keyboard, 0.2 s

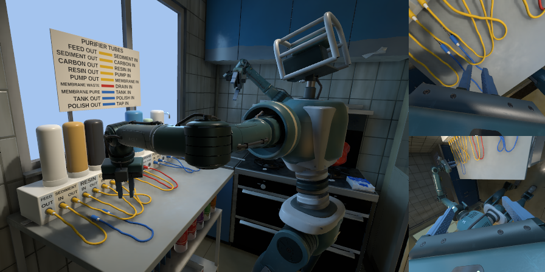R 159 -7 1117, -28 69 -67, 22 72 65, 110. L -237 328 592, -4 98 21, 98 0 21, 22. Base. Camera 431, 1 22 98, 100 -4 0

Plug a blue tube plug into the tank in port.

L> d40 r1 s33 k5 e16
